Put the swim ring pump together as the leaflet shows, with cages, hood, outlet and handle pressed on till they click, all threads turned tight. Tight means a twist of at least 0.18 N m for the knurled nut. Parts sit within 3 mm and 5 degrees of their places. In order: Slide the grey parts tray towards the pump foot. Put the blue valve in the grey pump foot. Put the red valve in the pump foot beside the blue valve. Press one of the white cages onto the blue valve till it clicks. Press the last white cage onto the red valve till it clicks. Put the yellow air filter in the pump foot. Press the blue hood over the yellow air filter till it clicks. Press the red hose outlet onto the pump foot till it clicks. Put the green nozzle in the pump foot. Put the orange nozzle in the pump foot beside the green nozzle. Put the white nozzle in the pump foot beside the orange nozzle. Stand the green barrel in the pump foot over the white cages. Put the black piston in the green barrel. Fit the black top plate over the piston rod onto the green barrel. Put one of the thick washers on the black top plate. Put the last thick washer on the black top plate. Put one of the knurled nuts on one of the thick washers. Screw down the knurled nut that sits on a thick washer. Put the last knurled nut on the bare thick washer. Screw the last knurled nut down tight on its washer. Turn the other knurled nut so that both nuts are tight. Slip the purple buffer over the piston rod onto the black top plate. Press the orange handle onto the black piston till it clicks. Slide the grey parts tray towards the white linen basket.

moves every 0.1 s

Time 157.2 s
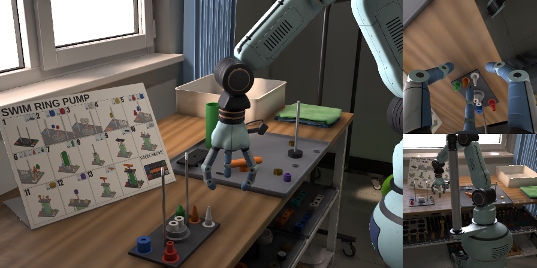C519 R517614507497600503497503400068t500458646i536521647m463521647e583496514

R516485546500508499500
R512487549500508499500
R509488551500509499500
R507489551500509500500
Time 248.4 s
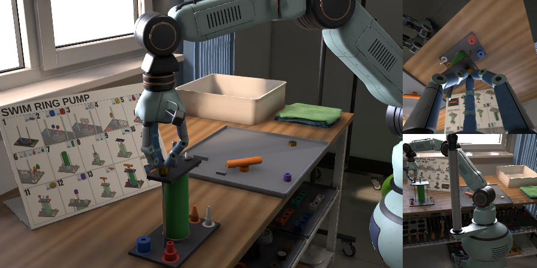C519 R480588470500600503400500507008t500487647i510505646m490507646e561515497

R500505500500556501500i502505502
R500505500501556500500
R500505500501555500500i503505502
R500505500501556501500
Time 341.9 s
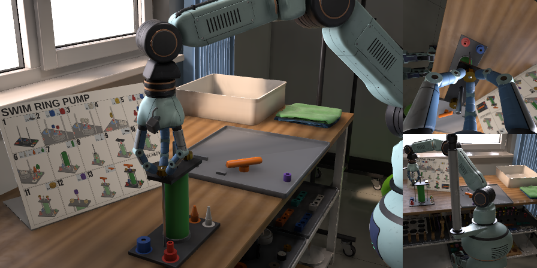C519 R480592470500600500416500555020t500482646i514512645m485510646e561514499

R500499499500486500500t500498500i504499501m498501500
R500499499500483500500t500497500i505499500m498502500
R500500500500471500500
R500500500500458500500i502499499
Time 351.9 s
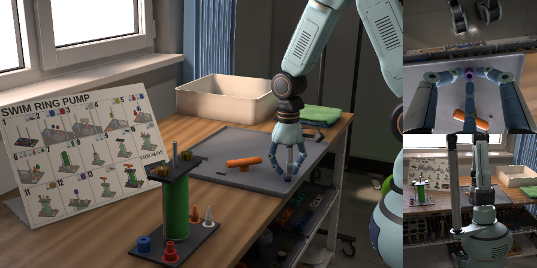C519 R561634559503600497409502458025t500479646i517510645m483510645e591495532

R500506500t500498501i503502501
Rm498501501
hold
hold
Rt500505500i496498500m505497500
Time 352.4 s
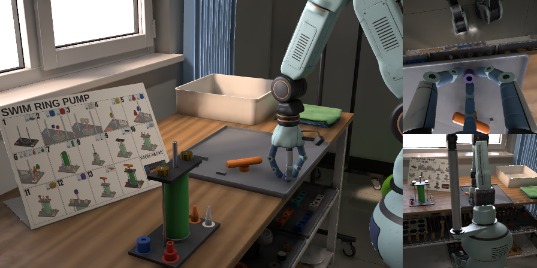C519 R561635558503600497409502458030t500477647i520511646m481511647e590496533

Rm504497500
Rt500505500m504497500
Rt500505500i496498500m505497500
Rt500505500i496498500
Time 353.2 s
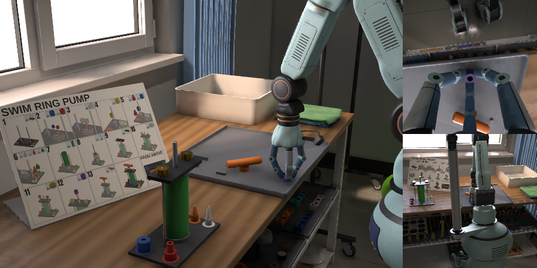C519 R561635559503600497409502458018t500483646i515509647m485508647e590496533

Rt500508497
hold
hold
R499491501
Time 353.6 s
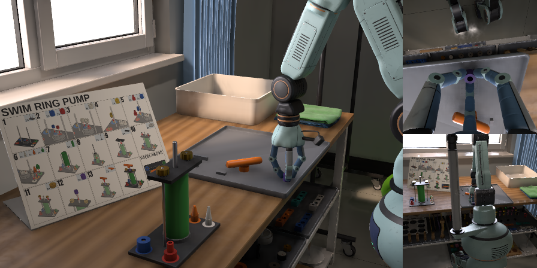C519 R561635559503600497409502458016t500484646i514508646m486508647e590496533

R496482502
R484479505500499500500
R469480507
R459480503500499500500
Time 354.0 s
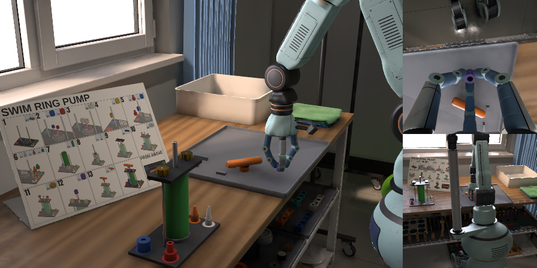C519 R554627560503600497410502457016t500484646i514508646m486508647e592494530

R455478496501498500500
R456476487
R459475480500499501500t500509496i489495495m512492494
R460474476500498501500t500510495i488494494m514491492
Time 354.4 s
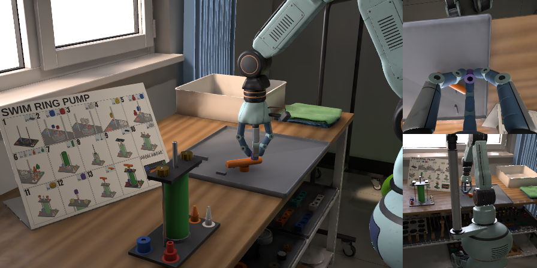C519 R535616555503600498411502455016t500484646i514508646m486508647e590494528

R462473474t500511495
R465473472499499501500
R467472470499498501500t500510495
R469471467i488494494
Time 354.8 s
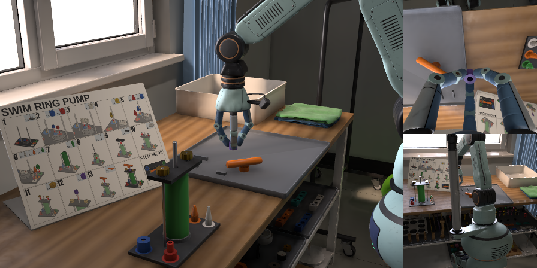C519 R521606545503600499412502453016t500485646i514508646m486508647e588494524

R472471466500499501500
R475470465500499501500
R478469463500498501500
R481469461
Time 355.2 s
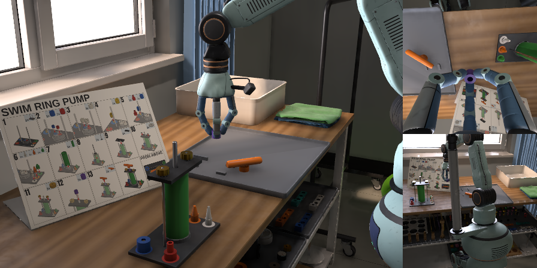C519 R508591527501600500413501451016t500485646i514508646m486508647e587495520

R483470461499499500500
R485469460499498500500
R487469459
R487470458500498501500
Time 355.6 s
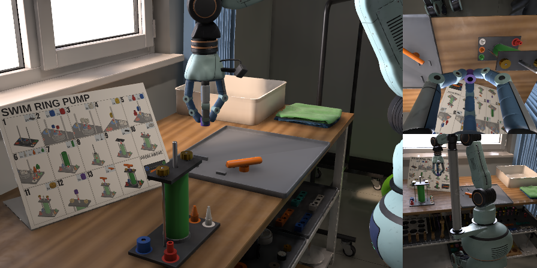C519 R502577510501600499414501449016t500485646i514508646m486508647e586495516

R486472458
R484474458500499500500
R482478458499498500500
R479490462
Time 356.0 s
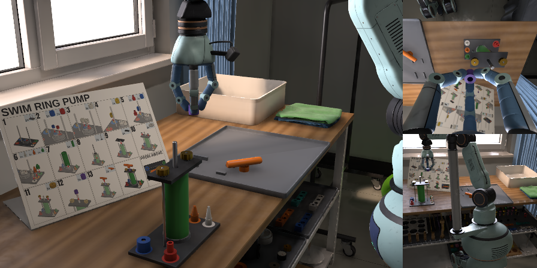C519 R495565491501600500415500447016t500485646i514508646m486508647e579498510

R477502468500499501500
R480513478
R486519486500499500500
R493518494t500508497i490496495m512492493
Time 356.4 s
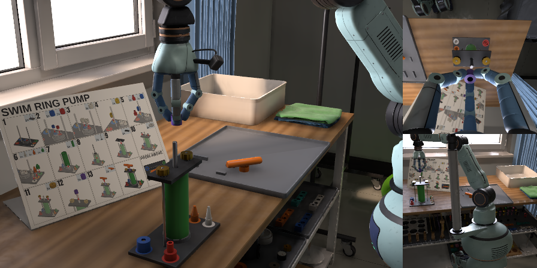C519 R487568481500600500416501446016t500485646i514508646m486508647e570505504

R498514499t500506497i492497496m510493494
R500508501
hold
hold
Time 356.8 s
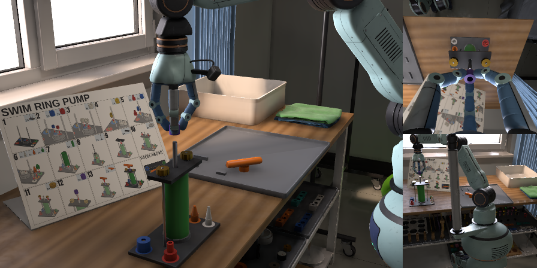C519 R486573480500600500416500446016t500484646i514508646m486508647e569506504

R500500500
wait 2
R500501500
R500504500
R500506500
R500506500
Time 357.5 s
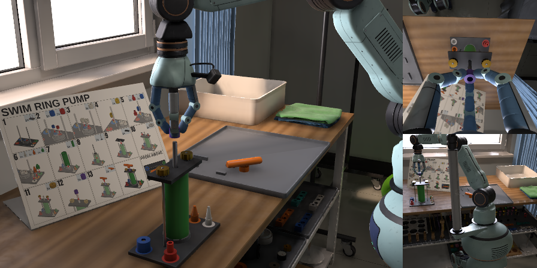C519 R486575480500600500416500446016t500484646i514508646m486508647e569506504

R500505501
R500505501
R500505500
R500504500
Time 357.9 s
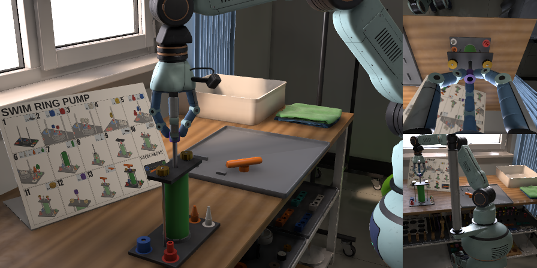C519 R486577480500600500416500446016t500484646i514508646m486508647e569506504

R500503500
R500504500
R500505500
R500505500
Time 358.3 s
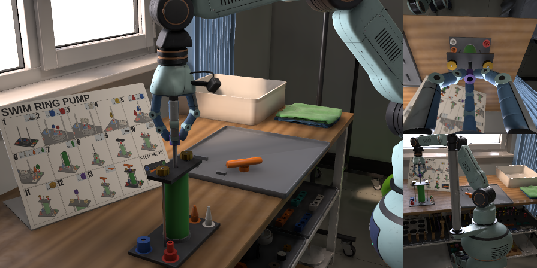C519 R486579480500600500416500446016t500484646i514508646m486508647e569506504

R500503500
hold
hold
R500507500
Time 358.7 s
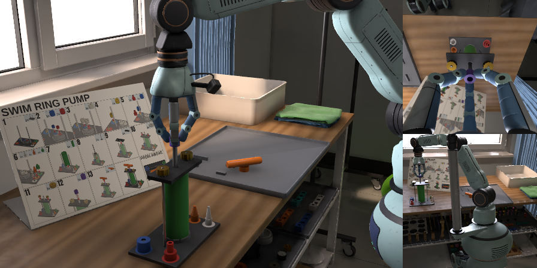C519 R486580480500600500416500446016t500484646i514508646m486508647e569506504

R500514500
R500519500
R500520500t499507497i493496497m512493494
R500518500
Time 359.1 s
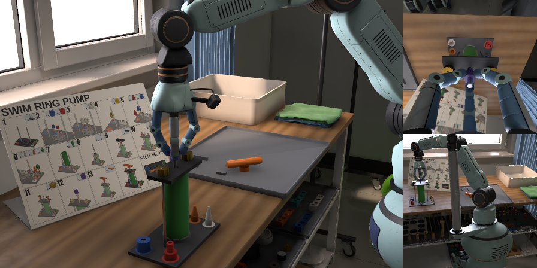C519 R486587481500600500416500446016t500484646i514508646m486508647e568507504

R500513499
R500507500
hold
hold
hold
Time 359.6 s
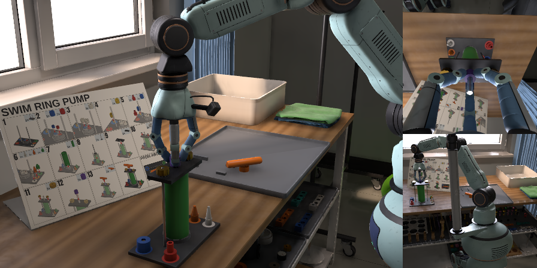C519 R486591481500600500416500446016t500484646i514508646m486508646e567508504

R500501499
R500502499
R500503500
R500503500
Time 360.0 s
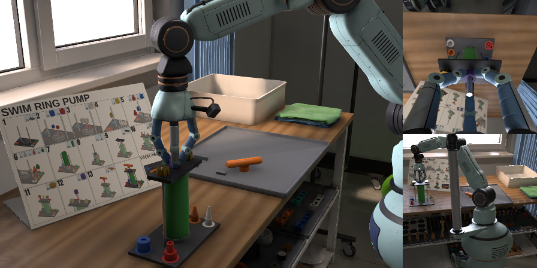C519 R486592480500600500416500446016t500484646i514508646m486508646e567508504

R500502500
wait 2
Rt500503498i496499498m506496497
Rt500499500i499500500m501500500
Rt500498500i502501500m498501500
Rt500496500i504502500m496502500
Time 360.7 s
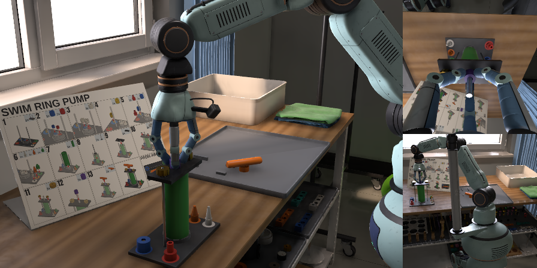C519 R486592480500600500416500446020t500482646i516509646m484509647e567508504

Rt500495500i505503500m495503500
Rt500495500m495503500
Rm497502500
hold
hold
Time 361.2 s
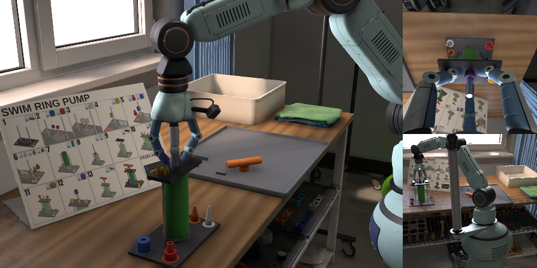C519 R486592480500600500416500446030t500477646i520511646m480512647e567508504

hold
R500490500t500492500i507504500m493504500
R500480500
R500471500
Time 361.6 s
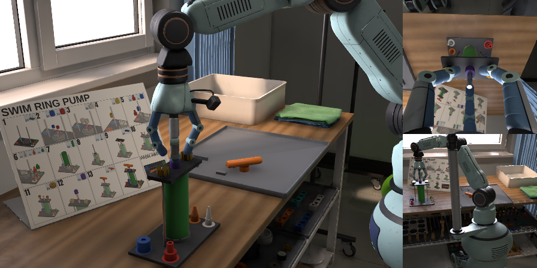C519 R486586480500600500416500446043t500470646i525514646m474515647e568507504

R501466502500502500500
R505467513500509500500
R511472525500515500500
R516483535500518500500
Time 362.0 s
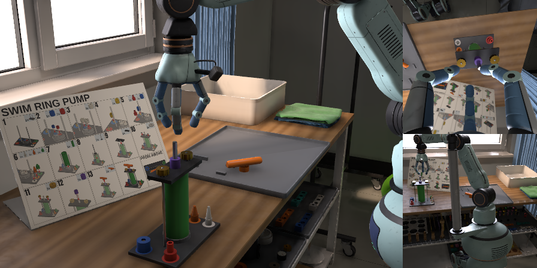C519 R489573488500600500408500460046t500469646i527515646m473516647e573503507

R517495539500519500500
R517505540500519499500
R518510540500519499500
R518514540501519500500
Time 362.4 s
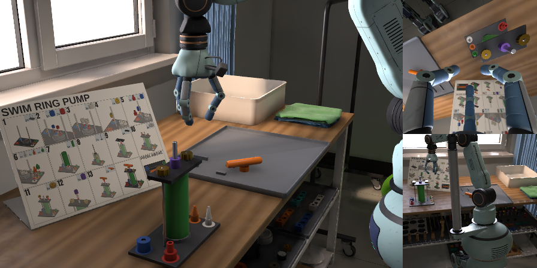C519 R497576505500600499401500488046t500469646i527515646m473516647e581497514

R518516539501518500500
R517518538500518500500
R516518538500519500500
R517519538501519499500
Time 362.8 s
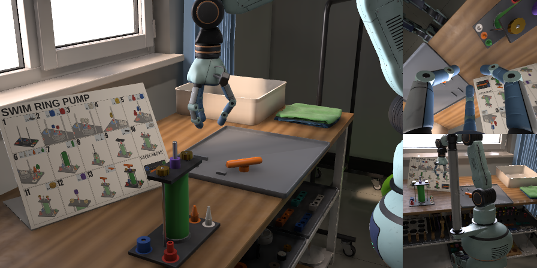C519 R504583522500600499401500516046t500469646i527515646m473516647e587495519

R517519537501518499500
R517520537501518500500
R517520537501519500500
R517520537501519500500
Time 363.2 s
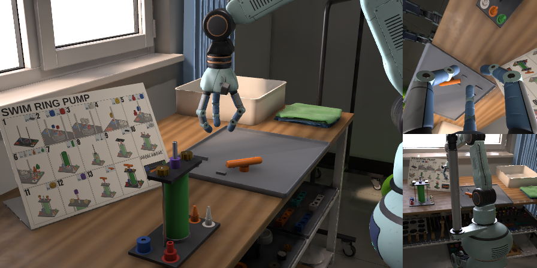C519 R512592539500600499410500543046t500469646i527515646m473516647e589494522

R517521537500518500500
R517521536500518500500
R517522536501519500500
R517522535501519500500
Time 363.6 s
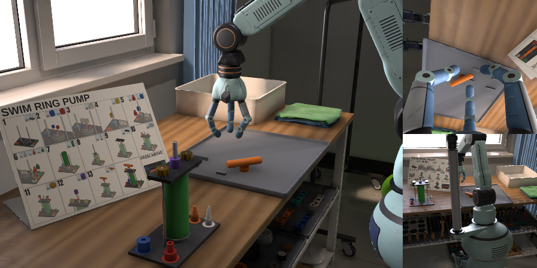C519 R519602555500600499425500566046t500469646i527515646m473516647e589494526

R517522535501519500500
R517523535501518500500
R517524535501518500500
R517525534501518500500
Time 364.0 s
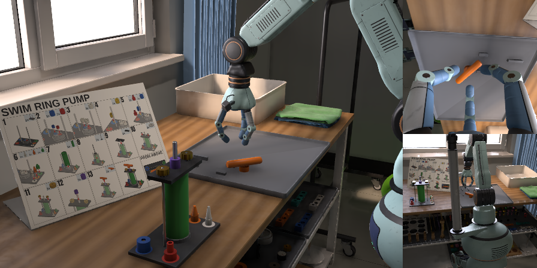C519 R527612570499600500446500584046t500469646i527515646m473516647e586497532

R515525530500517500500
R511525522500515499500
R508525513501513499500
R503520505501507500500
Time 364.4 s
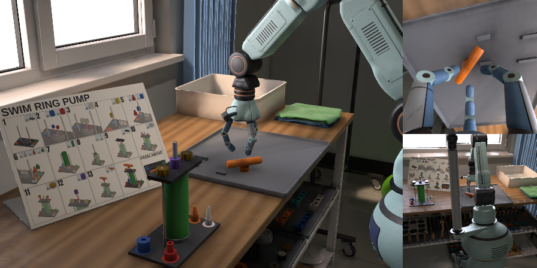C519 R531623578500600500465500594046t500469646i527515646m473516647e582501539

R501514501
R500508500500501500500
hold
R500500500
hold
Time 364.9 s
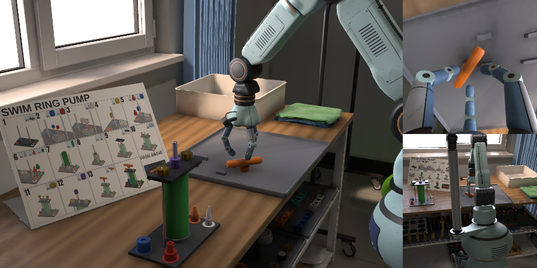C519 R531626579500600500467500594046t500469646i527515646m473516647e580503540

hold
R500506500
R500512500501500501500
R500514500
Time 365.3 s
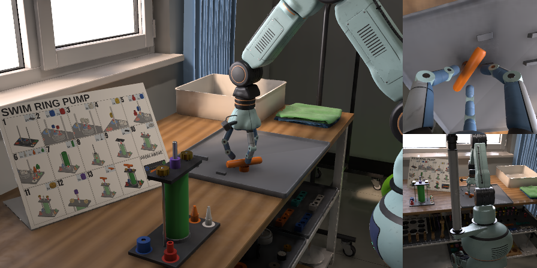C519 R531629579499600500467499594046t500469646i527515646m473516647e579504541

R500510500
R500506500
hold
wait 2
Rt500511500i490495500m511494500
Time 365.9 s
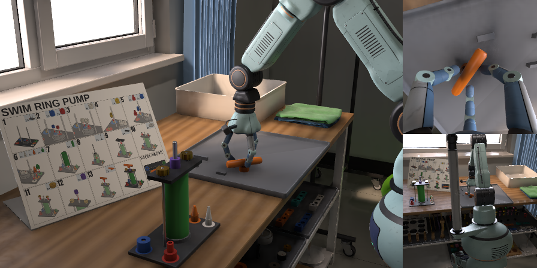C519 R531631579499600500467499594046t500469646i527515646m473516647e578505542

hold
Rt500511500i490494500m511494499
Rt500509500i490494500m511493499
Rt500503498i496497498m505496497
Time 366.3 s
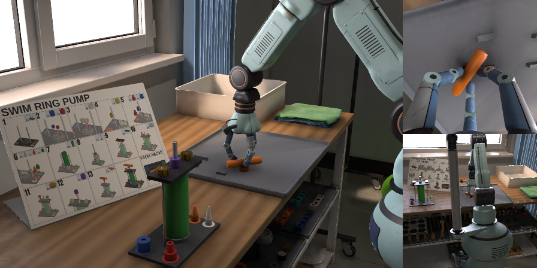C519 R531631579499600500466499594027t500478648i519512648m482511647e578505542

Rt500510495i489493493m512492493
Rt500516491i482488487m519488487
Rt500518491i482488488m519487487
Rt500518491m517487489
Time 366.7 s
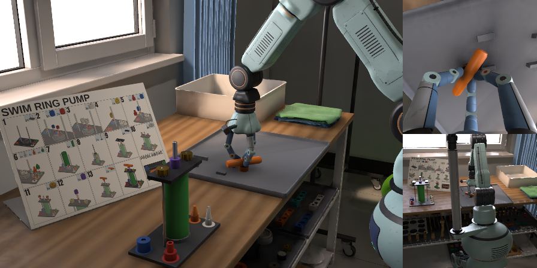C519 R531631579499600500466499594016t500478646i509509643m491510643e578505542

Ri489489493m512488492
hold
Rt500518492
hold
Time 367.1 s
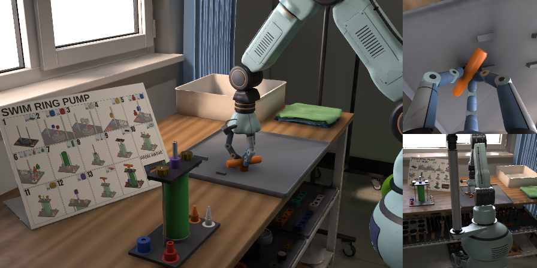C519 R531631579499600500466499594015t500478646i508509643m493510643e578505542

R500495500
R500486500500499500500
R498476495500497500500
R494467487500495500500
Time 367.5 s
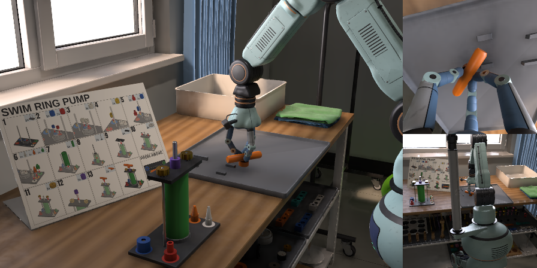C519 R531626578499600500465499593015t500478647i508509643m493510643e581502539

R488464477500493500500
R483464469499492500500
R480466464499492499500
R480467462500492499500
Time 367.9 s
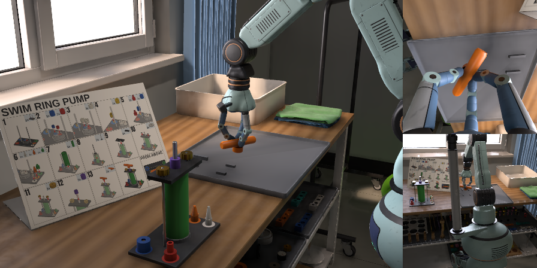C519 R524610565499600500454499589015t500478647i508509643m493510643e587497531

R479467462500491500500
R479467462499491500500i490489492m509487492
R480468462499492500500
R480469461499492500500
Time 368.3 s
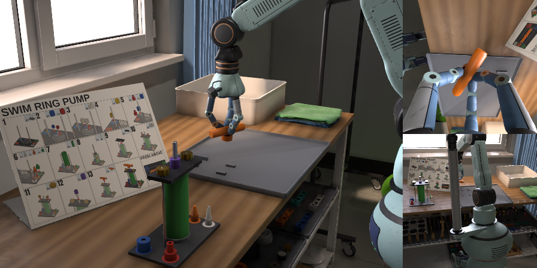C519 R515595548499600501443499582015t500478647i508509643m493509643e590494524

R479469461499491500500
R479469461499491500500
R480469459499492500500
R480470458500492500500
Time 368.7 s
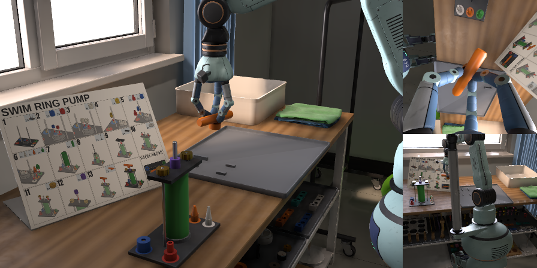C519 R506582531499600500433499574015t500478647i508509643m493509643e590494521

R480471459500491500500
R481472459499491500500
R481472458499492500500
R480473457499492500500
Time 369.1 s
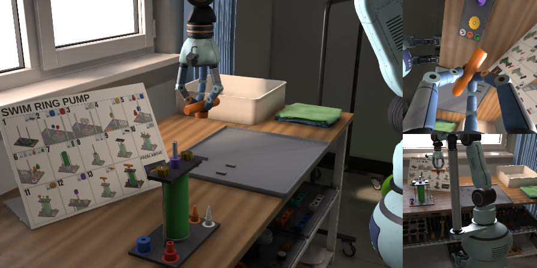C519 R498569512499600500424499565015t500478647i508509643m493509643e585496516

R480476456499492500500
R480478455500491500500
R480485456500491500500
R481497458499493500500i491488492m509486492
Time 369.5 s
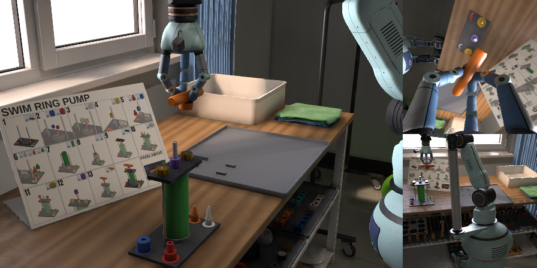C519 R490560493500600501416499554015t500478647i508509643m493509643e575501509

R484509465499494500500
R489517476500494500500
R493519487500496500500
R497517495
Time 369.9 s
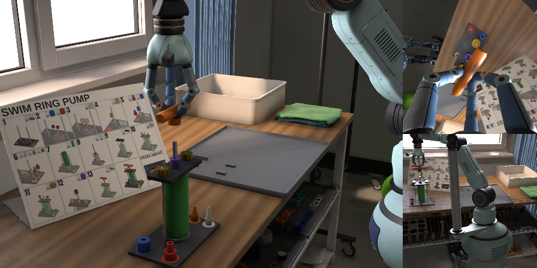C519 R484565481500600501412500548014t500478647i508509642m493509643e568507504

R500511499
R501505501
hold
hold
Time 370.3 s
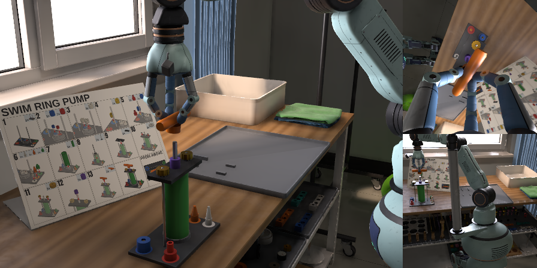C519 R484568481500600500412500548014t500478647i508509642m493509643e568507504

hold
hold
R500501500499500500500
R499503500498500498500
R499505500498501497500
